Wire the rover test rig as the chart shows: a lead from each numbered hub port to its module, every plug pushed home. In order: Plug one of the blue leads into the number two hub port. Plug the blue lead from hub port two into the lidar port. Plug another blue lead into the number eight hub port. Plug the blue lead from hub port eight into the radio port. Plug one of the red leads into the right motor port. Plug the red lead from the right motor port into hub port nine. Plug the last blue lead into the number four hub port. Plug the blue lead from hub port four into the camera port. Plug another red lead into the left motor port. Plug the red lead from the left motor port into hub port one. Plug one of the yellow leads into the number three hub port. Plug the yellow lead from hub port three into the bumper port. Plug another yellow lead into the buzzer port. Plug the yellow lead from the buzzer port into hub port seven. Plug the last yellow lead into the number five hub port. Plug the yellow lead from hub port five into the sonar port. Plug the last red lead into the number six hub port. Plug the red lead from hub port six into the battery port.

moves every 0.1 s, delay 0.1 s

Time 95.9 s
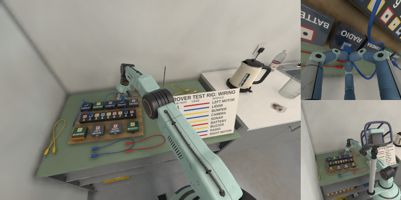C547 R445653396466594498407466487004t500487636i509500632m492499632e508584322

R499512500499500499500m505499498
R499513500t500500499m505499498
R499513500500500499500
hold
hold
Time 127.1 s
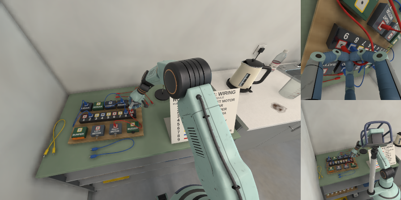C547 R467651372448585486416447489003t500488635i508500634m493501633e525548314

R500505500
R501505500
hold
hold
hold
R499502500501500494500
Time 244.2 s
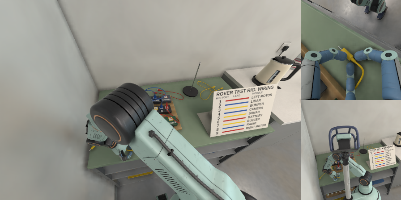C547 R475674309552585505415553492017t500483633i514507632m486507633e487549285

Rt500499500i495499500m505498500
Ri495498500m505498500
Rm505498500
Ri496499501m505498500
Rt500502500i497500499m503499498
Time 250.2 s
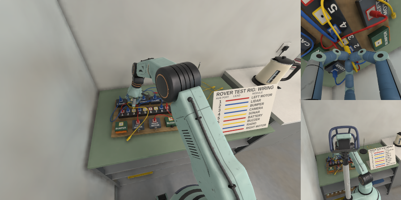C547 R470647374475595481424469442004t500487637i508500632m492500632e519552314

hold
hold
hold
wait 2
R500502502501501500500
R500504503502501500500
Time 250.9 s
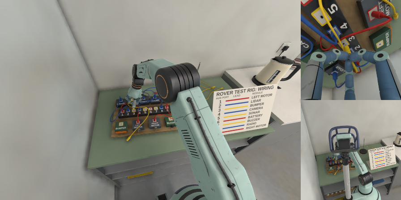C547 R469648374475595482424469443004t500487637i508500632m492500632e519552314

R500504502
R500504500
R500505500
R500505500
R500506500
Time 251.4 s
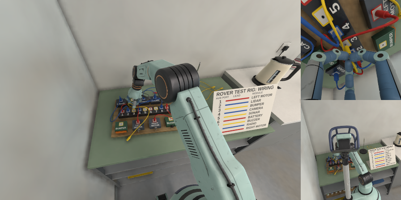C547 R469651375474595483424470443004t500487637i508500632m492500632e519553315

R500507500
hold
hold
hold
hold
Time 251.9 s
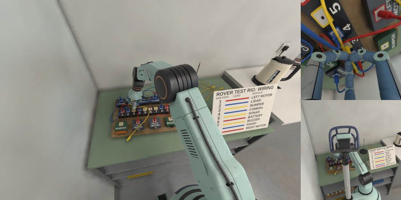C547 R469653375474595484424470443004t500487637i508500632m492500632e519553315

hold
R500504500
R500506500
R500508500
R499510500
R499511499t500499499
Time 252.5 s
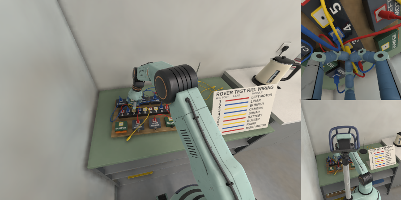C547 R469653375474595484424470443004t500488636i508501632m491501632e518554316

R500512499t500497499
R500512500t500495500i494499497m506499497
R500512500t500496500
hold
Rt500498502
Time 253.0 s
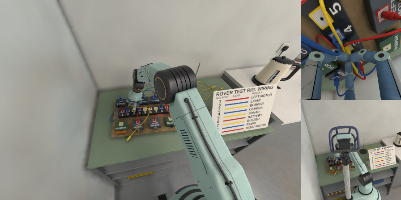C547 R469655375474595484424470442004t500487633i508501631m491501631e518555316

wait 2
R499509500
R498509500
R498510500
R498512500
hold
Rt500499505i495498498m505499498
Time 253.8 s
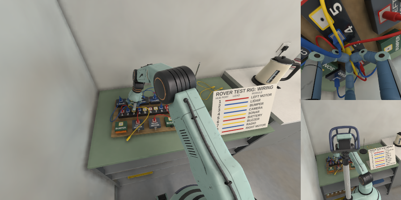C547 R469656375474595484424470442004t500488631i509502631m491502631e518556317

R498511500
hold
R498510499t500492502i507506501m493507501
R497505499t500486502i512509501m488510501
R497500499t500483503i514510501m486511501
R499497499t500484505i508506501m488509501
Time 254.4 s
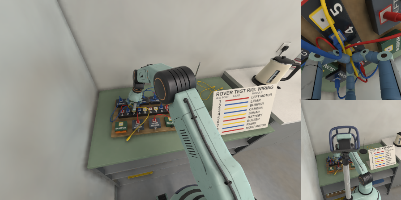C547 R469657375475595484424470443011t500488629i513507632m487507632e518556316

R500497500t500493502i502501501
R500497500t500501500i498499500
R500495500t500505499i498498500
R500489501t500505499m500501500
R502483502m501500501
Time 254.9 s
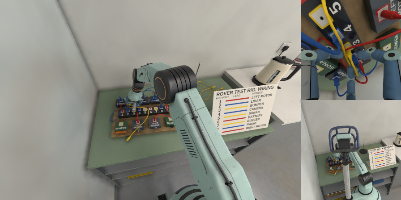C547 R469654375474595483424470443033t500476633i519511633m476514632e519554315

R506474504m502499501
R509469506m503498500
R507479504m504497500
hold
R500500501
